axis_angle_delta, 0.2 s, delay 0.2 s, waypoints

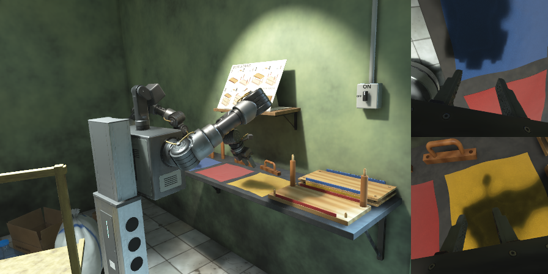R 541 -226 909, 57 -10 -81, -18 -98 0, 43. L 539 235 872, 33 -2 -94, 81 -50 30, 57. Base. Camera -683 -1139 1368, 69 70 -19, 70 -71 -6

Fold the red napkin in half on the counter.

right position: -0.5 2.5 -0.4; rotation: -0.09 -0.93 -0.37 3.1; gripper: 4.0
left position: 0.3 -1.4 -0.5; rotation: 0.27 -0.15 -0.95 9.5; gripper: 5.4
base: 0.0 0.0 0.0
